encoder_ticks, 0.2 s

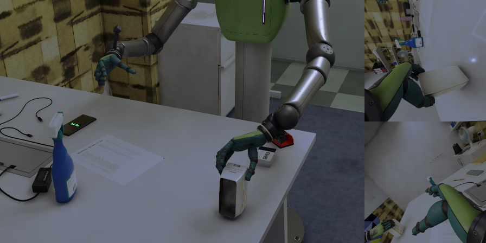R joints -7 37 15 108 87 -29 31, 549 -344 277, 53 83 -19, 85 -51 15, 96, tips 15 -12 123, 21 106 124, 4 106 125, -13 107 122, -28 104 102. L joints 62 17 -58 33 113 -38 -133, 812 146 128, 79 -5 -61, 6 100 -1, 63, tips 15 -7 124, 21 -84 125, 4 -85 125, -12 -85 122, -27 -81 109. Camera 2075 488 984, -82 -33 -46, -35 94 -4
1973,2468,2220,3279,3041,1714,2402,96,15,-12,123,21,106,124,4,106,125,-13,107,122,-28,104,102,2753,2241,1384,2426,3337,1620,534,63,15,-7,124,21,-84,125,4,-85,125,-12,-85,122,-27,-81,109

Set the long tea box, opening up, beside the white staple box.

1973,2468,2220,3280,3041,1714,2402,96,15,-12,123,21,106,124,4,106,125,-13,107,122,-28,104,102,2742,2248,1378,2444,3327,1636,546,48,14,-13,124,21,-81,125,4,-83,125,-12,-84,122,-27,-82,109
